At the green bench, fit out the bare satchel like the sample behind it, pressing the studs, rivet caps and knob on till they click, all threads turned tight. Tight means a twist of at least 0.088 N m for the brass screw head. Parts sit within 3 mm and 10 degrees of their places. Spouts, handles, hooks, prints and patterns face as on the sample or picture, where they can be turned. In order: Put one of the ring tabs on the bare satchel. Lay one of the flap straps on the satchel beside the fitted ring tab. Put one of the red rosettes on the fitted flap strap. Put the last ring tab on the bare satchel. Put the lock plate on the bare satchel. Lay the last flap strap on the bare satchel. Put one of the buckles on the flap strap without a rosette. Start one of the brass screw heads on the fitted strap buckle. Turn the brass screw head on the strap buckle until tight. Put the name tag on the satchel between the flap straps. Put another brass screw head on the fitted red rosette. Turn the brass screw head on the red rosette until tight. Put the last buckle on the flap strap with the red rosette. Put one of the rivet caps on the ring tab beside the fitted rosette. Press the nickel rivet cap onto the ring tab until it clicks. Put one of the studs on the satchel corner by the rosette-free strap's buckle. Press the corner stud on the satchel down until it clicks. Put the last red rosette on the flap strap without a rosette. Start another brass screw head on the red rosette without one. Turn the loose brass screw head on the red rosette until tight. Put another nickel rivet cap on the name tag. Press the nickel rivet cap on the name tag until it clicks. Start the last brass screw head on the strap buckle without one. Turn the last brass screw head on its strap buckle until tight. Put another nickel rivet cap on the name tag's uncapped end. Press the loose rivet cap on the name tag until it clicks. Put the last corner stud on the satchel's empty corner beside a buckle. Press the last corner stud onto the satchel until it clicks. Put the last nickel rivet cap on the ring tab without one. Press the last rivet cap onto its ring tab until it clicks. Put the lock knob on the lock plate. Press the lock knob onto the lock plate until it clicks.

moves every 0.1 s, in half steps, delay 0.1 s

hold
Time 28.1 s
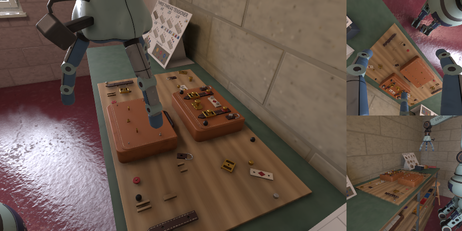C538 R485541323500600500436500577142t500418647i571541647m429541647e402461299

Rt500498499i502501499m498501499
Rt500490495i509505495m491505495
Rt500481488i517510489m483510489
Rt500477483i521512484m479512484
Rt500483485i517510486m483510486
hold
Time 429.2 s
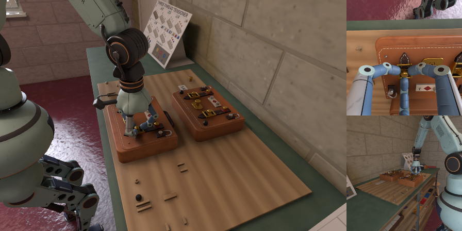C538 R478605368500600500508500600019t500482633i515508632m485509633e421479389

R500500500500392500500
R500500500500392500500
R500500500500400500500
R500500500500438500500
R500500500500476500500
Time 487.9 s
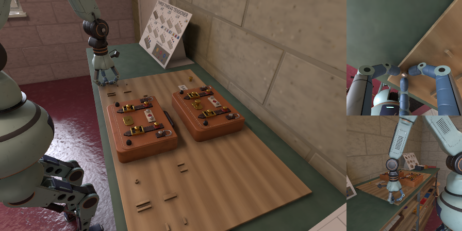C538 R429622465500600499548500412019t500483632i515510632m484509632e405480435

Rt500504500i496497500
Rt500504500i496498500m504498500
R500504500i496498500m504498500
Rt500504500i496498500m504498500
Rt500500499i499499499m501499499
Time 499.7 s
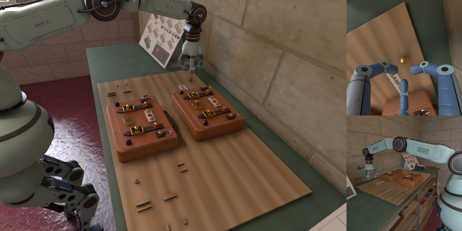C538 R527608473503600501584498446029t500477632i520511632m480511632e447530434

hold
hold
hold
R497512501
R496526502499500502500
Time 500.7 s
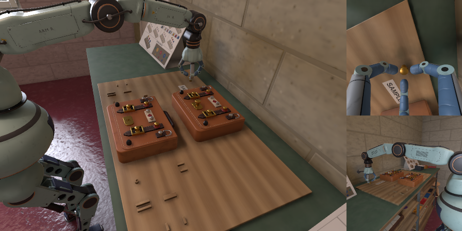C538 R527617475503600501585498448029t500477632i520511632m480511632e449539436

R500514500
R500508500
hold
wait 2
Rt500505500i496498500m504498500
hold
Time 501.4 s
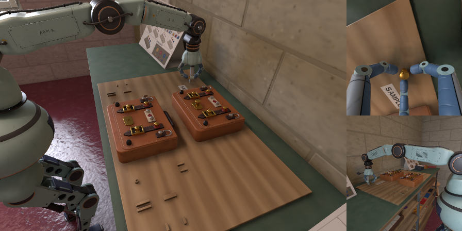C538 R527620475503600501585498448029t500477632i520511632m480511632e449540436

Ri496498500m504498500
Rt500503500i496498500m504498500
Rt500503500i496498500m504498500
Rt500503500i496498500m504497500
Rt500500499i499499499m502499499
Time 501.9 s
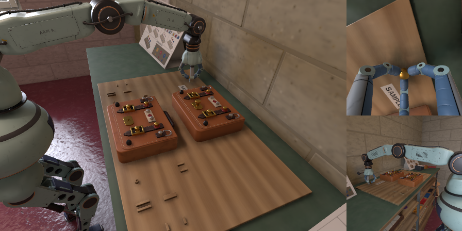C538 R527620475503600501585498448017t500484633i514508633m486508633e449540436

Rt500503497i495497496m505497496
Rt500506496i491495493m509495493
Rt500507496i490495493m510494493
hold
Rm509495494
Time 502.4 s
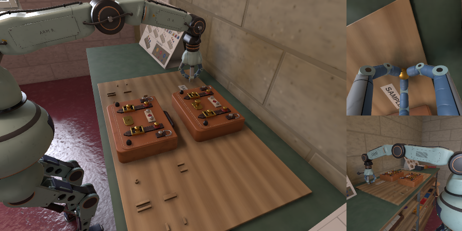C538 R527620475503600501585498448014t500484632i513507631m487507632e449540436

hold
hold
R498492499
R498482496
R489472480499504502500
R476470464501510503500
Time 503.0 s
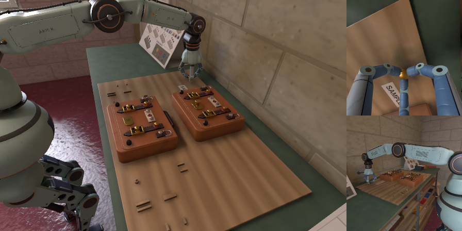C538 R527618475503600501585498448014t500484632i513507631m487507632e449538436

R464468443502518501500
R452472425500522500500
R445474414499526502500
R440476410499528502500
R440476407499530502500
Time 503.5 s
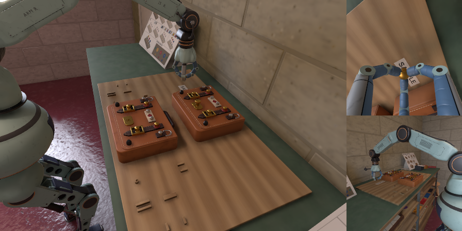C538 R516610456502600501574499432014t500484632i513507631m487507632e440506425

R440476407499530502500
R440478410498530503500
R442478409498530503500
R442476409499530502500
R442476409501530503500
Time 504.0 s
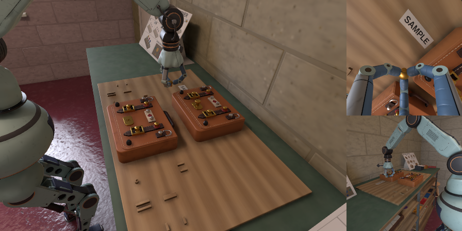C538 R500603432502600500552499415014t500484632i513507631m487507632e428487414

R442476409501530503500
R443476410498530503500
R443476410498530503500
R444476413499530502500
R443476410499528502500
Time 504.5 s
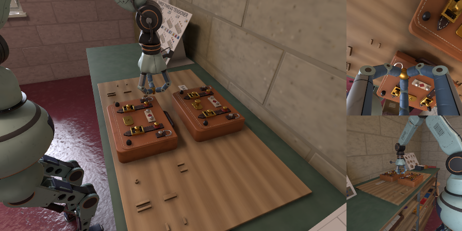C538 R486597409501600500529500404014t500484632i513507631m487507632e419478406

R443478410499524502500
R444486413499518502500
R450498421499512502500
R465522444499508502500t500506496i492495495
R481542468
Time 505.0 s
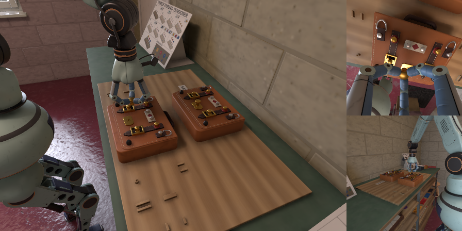C538 R471593384501600501509500400014t500484632i513507631m487507632e408471397

R495542487
R499528497
R500514500
hold
hold
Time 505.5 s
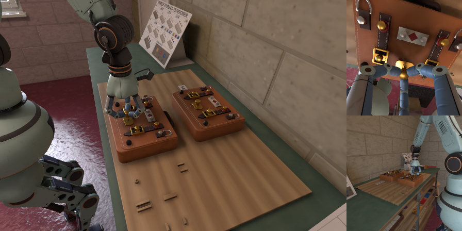C538 R469601381500600500508500400014t500484631i513507631m487507632e412473396

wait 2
R503504499
R504506498
R504506498
R503504499
R500506500
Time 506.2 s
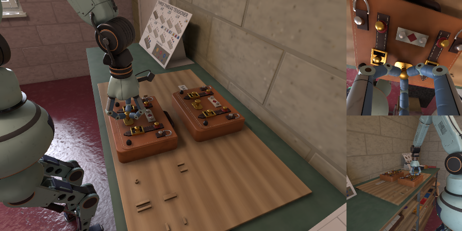C538 R470602381500600500508500400014t500484631i513507631m487507632e413474395

R499508502
R500510500
R500508500
hold
R500500500
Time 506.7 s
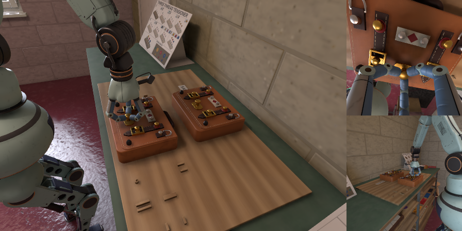C538 R470604381500600500508500400014t500485631i513507631m487507632e414474395

hold
hold
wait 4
Rt500503499i496497498m504497498
Rt500499500i500500501m500500501
Rt500498500i502501500m498501500
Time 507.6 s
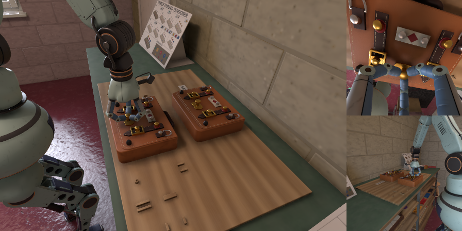C538 R470604381500600500508500400014t500484631i513507632m487507632e414474395

Rt500496499i504502499m497502499
Rt500494500i506504499m494504499
Ri505504500m494504500
Rt500497501i503502501m496502501
Rm499501501
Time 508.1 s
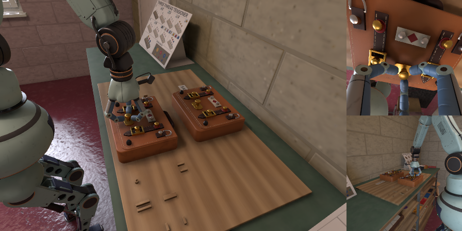C538 R470604381500600500508500400029t500477632i519511631m480511632e414474395

R500498500
hold
R500498500
R500496500
R500490500
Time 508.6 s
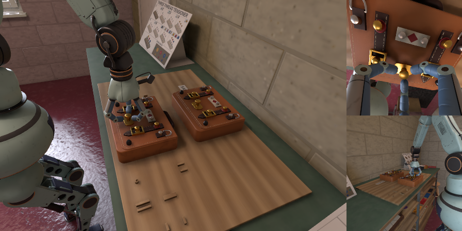C538 R470604381500600500508500400030t500477632i520511632m480512632e414474395

R500482500
R500484500
hold
hold
R500498500t500502500m501499500
R500494500t500506500i496498500m504497500
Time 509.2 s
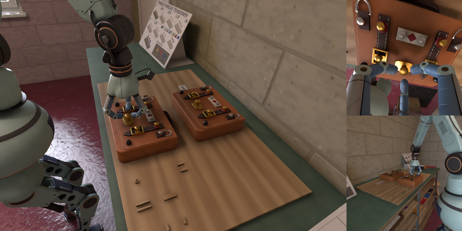C538 R470601381500600500508500400030t500477632i520511632m480512632e412473396

R500492500
Rt500504500i496498500m504498500
Rt500503500i496498500m504498500
R498502499t500503500i496498500m504498500
Rt500503500i496498500m504497500
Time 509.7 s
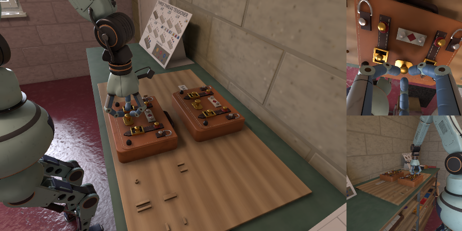C538 R470599381500600500508500400017t500484632i515508632m485509633e411473396

R500502500t500504500i496498500m504497500
Rt500504500i496498500m504497500
R500502500t500504500i496498500m505498500
R500502500t500504500i496497500m505498500
R500502500t500504500i496497500m505498500
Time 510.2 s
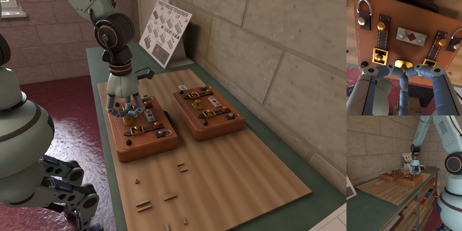C538 R470600381500600500508500400006t500489632i510506632m491505633e411473396

R500502500t500505500i496497500m504497500
Rt500505500i496498500
R500504500t500503498i496498497m504497497
R500510500t500503497i495498496m505497496
R500518500t500508494i489494491m511493491
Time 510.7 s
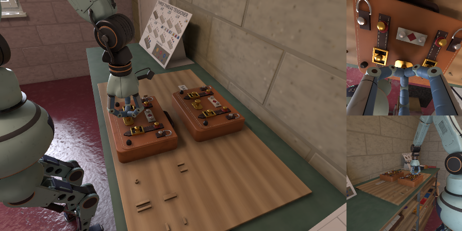C538 R470600381500600500508500400000t500493634i507504634m494504634e412473396

R499522502t500513491i483491486m517490486
R500526500t500515489i481490483m520488483
R500528500t500514490i482490484
R500528500t500513492i482490486m518489486
R502528501501500503500
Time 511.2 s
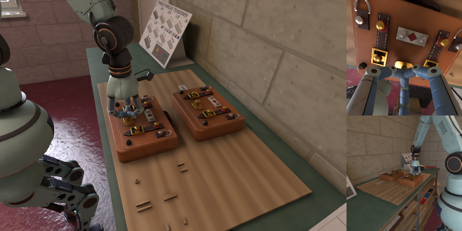C538 R469601381501600500508500400000t500494631i506503631m495504631e413473395

hold
R500518500
R500508500
R500498500
R500490500t500513491m518489485
